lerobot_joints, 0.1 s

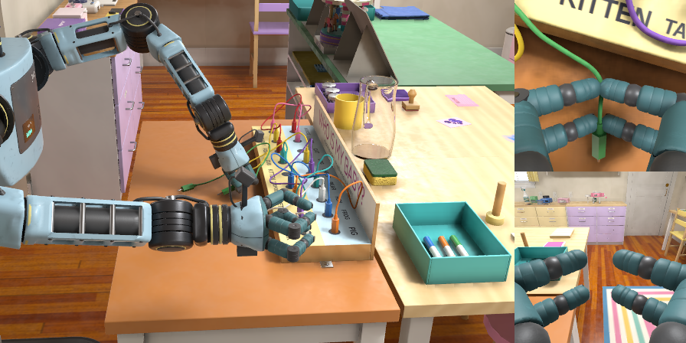R joints 109 84 -121 99 -40 -20 -139, 643 -459 225, 100 0 0, 0 -100 1, 19, tips 19 -18 109, 19 18 109, -19 18 109, -19 -18 109. L joints 108 14 -128 85 -93 57 -2, 580 89 9, 37 11 -92, 27 -96 -1, 0, tips 19 6 109, 19 -7 109, -19 -9 109, -19 8 109. Torso joints 562. Base. Camera 461 -1283 696, 9 90 -42, 100 -9 2
{"right_j1.pos": 108.8, "right_j2.pos": 83.8, "right_j3.pos": -121.3, "right_j4.pos": 99.3, "right_j5.pos": -39.7, "right_j6.pos": -19.8, "right_j7.pos": -139.0, "right_grip.pos": 17, "right_thumb_x.pos": 18.6, "right_thumb_y.pos": -17.6, "right_thumb_z.pos": 109.5, "right_index_x.pos": 18.6, "right_index_y.pos": 17.6, "right_index_z.pos": 109.0, "right_middle_x.pos": -18.6, "right_middle_y.pos": 17.8, "right_middle_z.pos": 109.1, "right_ring_x.pos": -18.6, "right_ring_y.pos": -17.9, "right_ring_z.pos": 109.1, "left_j1.pos": 107.6, "left_j2.pos": 14.3, "left_j3.pos": -127.9, "left_j4.pos": 84.9, "left_j5.pos": -93.3, "left_j6.pos": 56.9, "left_j7.pos": -2.2, "left_grip.pos": 0, "left_thumb_x.pos": 18.6, "left_thumb_y.pos": 6.2, "left_thumb_z.pos": 108.7, "left_index_x.pos": 18.6, "left_index_y.pos": -6.8, "left_index_z.pos": 109.0, "left_middle_x.pos": -18.6, "left_middle_y.pos": -8.6, "left_middle_z.pos": 108.7, "left_ring_x.pos": -18.6, "left_ring_y.pos": 8.1, "left_ring_z.pos": 108.7, "t1.pos": 561.9, "forward.pos": 0.0, "left.pos": 0.0, "turn_left.pos": 0.0}

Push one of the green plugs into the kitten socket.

{"right_j1.pos": 108.9, "right_j2.pos": 83.8, "right_j3.pos": -121.3, "right_j4.pos": 99.3, "right_j5.pos": -39.7, "right_j6.pos": -19.8, "right_j7.pos": -139.0, "right_grip.pos": 17, "right_thumb_x.pos": 18.6, "right_thumb_y.pos": -17.6, "right_thumb_z.pos": 109.5, "right_index_x.pos": 18.6, "right_index_y.pos": 17.4, "right_index_z.pos": 108.9, "right_middle_x.pos": -18.6, "right_middle_y.pos": 18.0, "right_middle_z.pos": 109.1, "right_ring_x.pos": -18.6, "right_ring_y.pos": -18.6, "right_ring_z.pos": 109.4, "left_j1.pos": 107.9, "left_j2.pos": 14.4, "left_j3.pos": -127.7, "left_j4.pos": 84.9, "left_j5.pos": -93.1, "left_j6.pos": 57.1, "left_j7.pos": -2.4, "left_grip.pos": 0, "left_thumb_x.pos": 18.6, "left_thumb_y.pos": 0.1, "left_thumb_z.pos": 103.9, "left_index_x.pos": 18.6, "left_index_y.pos": 2.9, "left_index_z.pos": 101.0, "left_middle_x.pos": -18.6, "left_middle_y.pos": 1.1, "left_middle_z.pos": 101.5, "left_ring_x.pos": -18.6, "left_ring_y.pos": -1.7, "left_ring_z.pos": 101.3, "t1.pos": 561.9, "forward.pos": 0.0, "left.pos": 0.0, "turn_left.pos": 0.0}
